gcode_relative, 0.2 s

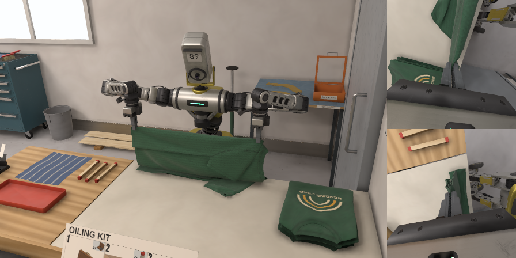R 330 -263 1053, 0 0 -100, -100 0 0, 4. L 323 357 1053, -1 0 -100, -100 0 1, 5. Base. Camera 1726 554 1729, -86 -31 -40, -32 95 -4

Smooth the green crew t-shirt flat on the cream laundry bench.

T1 G91 G1 X-15.7 Y-0.1 Z5.3 A0.0 B0.0 C0.0 S1.3
T2 G91 G1 X-15.6 Y-0.4 Z5.5 A0.0 B0.0 C0.0 S6.3
